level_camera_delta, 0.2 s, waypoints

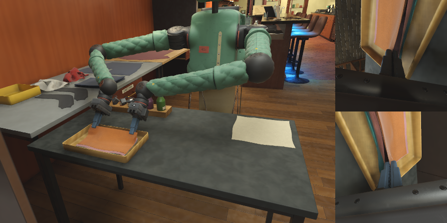R -368 477 941, -26 71 -66, -26 -71 -66, 2. L -178 478 867, -26 70 -66, 26 71 65, 2. Base. Camera 525, -2 41 91, 100 5 0

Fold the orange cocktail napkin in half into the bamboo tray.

R501504504500500500498 L501504503500500500498 B500500500
